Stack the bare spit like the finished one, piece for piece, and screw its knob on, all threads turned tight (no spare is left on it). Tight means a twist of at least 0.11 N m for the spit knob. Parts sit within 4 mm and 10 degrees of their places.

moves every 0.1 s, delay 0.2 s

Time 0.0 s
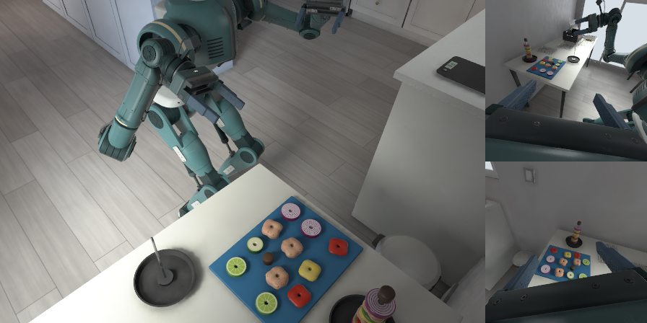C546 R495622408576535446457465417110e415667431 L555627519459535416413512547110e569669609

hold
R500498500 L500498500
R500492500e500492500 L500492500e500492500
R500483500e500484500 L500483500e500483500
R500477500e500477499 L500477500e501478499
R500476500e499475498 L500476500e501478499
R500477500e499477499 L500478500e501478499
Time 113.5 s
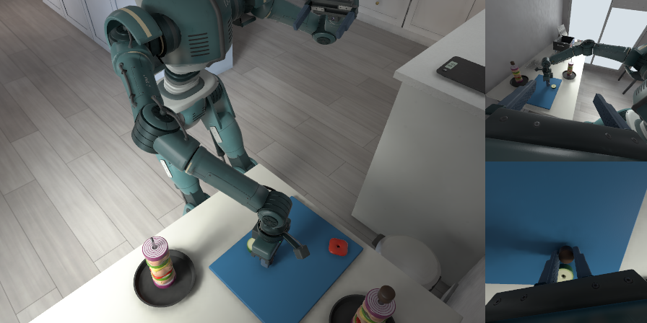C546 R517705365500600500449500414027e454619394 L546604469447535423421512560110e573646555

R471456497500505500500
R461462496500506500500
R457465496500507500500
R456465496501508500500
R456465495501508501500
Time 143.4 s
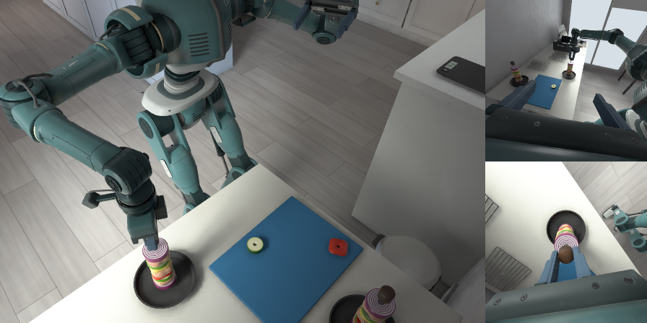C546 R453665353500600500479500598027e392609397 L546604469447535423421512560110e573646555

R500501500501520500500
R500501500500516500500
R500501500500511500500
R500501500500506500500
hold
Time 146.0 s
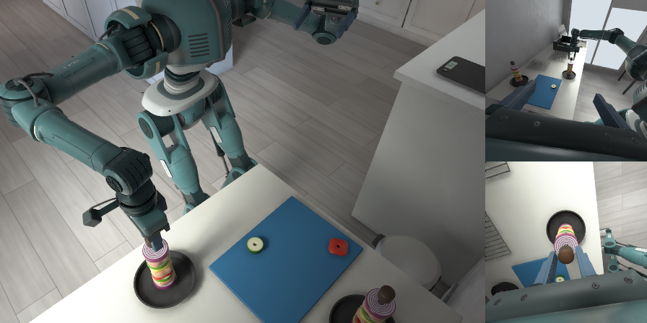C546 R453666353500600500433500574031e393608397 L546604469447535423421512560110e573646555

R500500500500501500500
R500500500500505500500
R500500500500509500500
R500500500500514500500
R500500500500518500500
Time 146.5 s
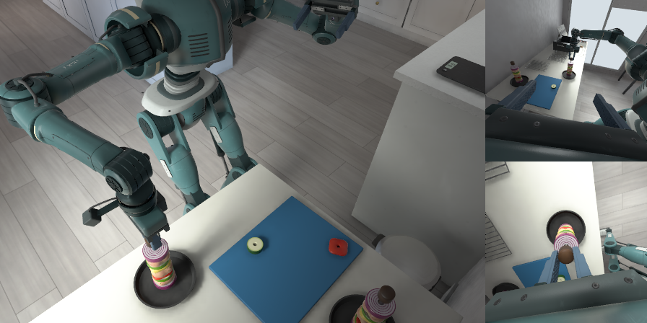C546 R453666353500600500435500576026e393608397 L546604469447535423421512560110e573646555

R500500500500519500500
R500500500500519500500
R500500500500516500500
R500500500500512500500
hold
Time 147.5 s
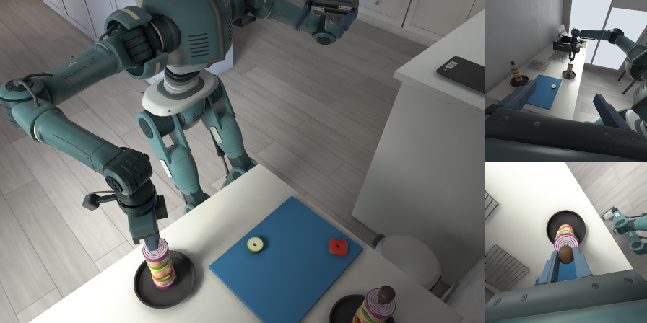C546 R453666353500600500472500596026e392608397 L546604469447535423421512560110e573646555

hold
hold
hold
R500496500500500500539
R500488500
R499481504498500499500
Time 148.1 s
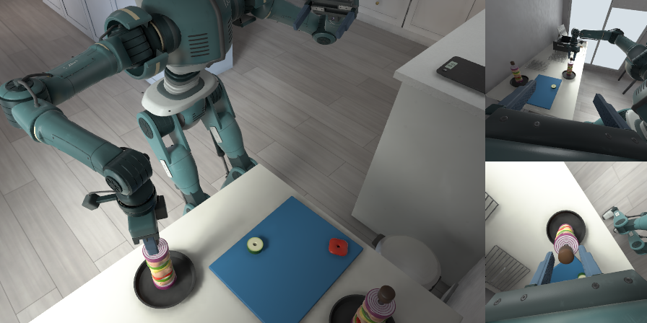C546 R453665353500600500473500596047e392608397 L546604469447535423421512560110e573646555

R497477511495500499500
R495480518490500498500
R494488525486500497500
R493493528484500497500
R493495528484500497500
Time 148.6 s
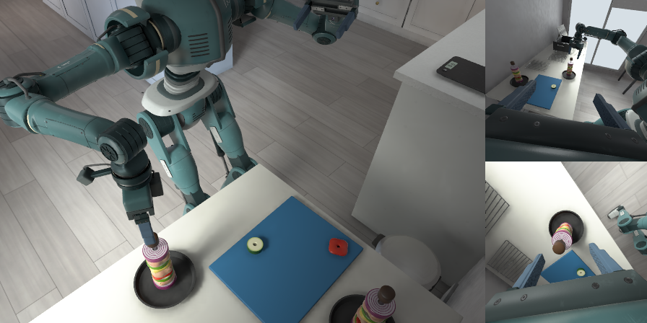C546 R451655361504599486473515595085e383612402 L546604469447535423421512560110e573646555

R495496525486500498500
R496496521489500498500
R497497515492500498500
R498498510495500499500
R499499505
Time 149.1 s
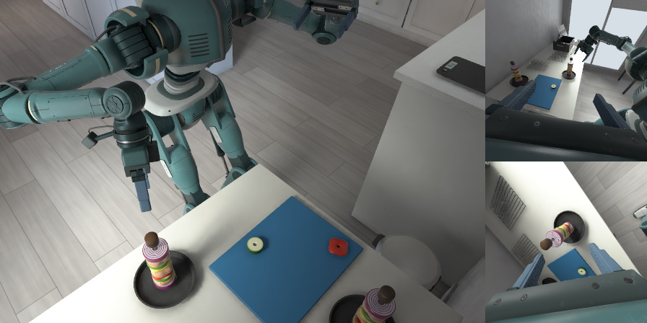C546 R449653373509592462474539588085e373620411 L546604469447535423421512560110e573646555

hold
hold
R500500500500500500500
hold
hold
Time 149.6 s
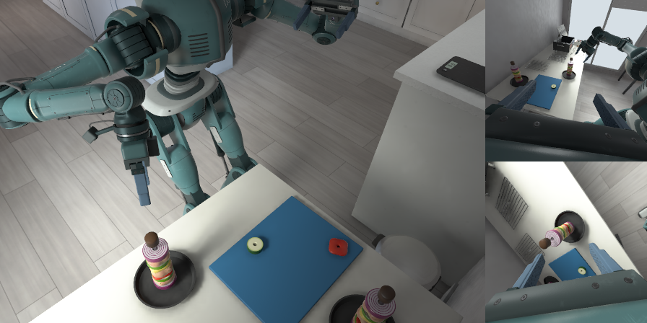C546 R449652374509591460474541588085e373621412 L546604469447535423421512560110e573646555

hold
hold
hold
hold
hold
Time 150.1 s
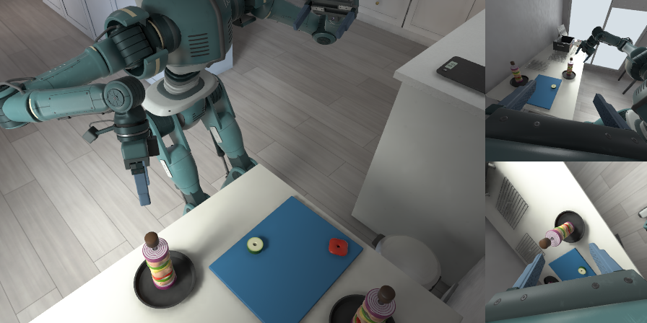C546 R449652374509591460474541588085e373621412 L546604469447535423421512560110e573646555

done
